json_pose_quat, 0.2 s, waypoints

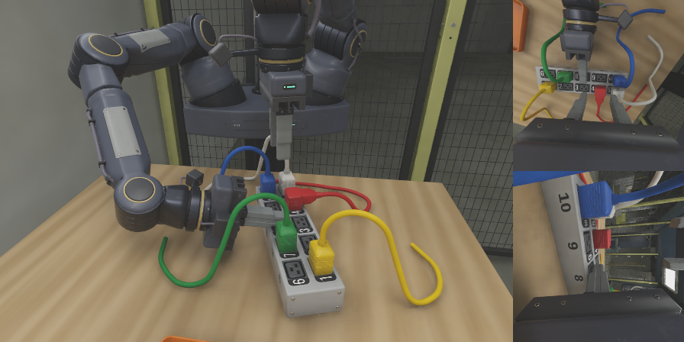R 577 23 56, -17 95 -26, -5 25 97, 0. L 531 21 168, 0 0 -100, -99 -16 0, 43. Camera 1026 -1 380, -89 -3 -46, -2 100 -2
{"right": {"position": [0.577, 0.023, 0.056], "rotation": [0.051, 0.072, -0.790, -0.607], "gripper": 0.000}, "left": {"position": [0.531, 0.021, 0.168], "rotation": [0.000, 0.763, -0.646, 0.000], "gripper": 0.043}}

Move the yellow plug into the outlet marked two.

{"right": {"position": [0.576, 0.021, 0.037], "rotation": [0.050, 0.072, -0.805, -0.586]}, "left": {"position": [0.582, 0.039, 0.170]}}
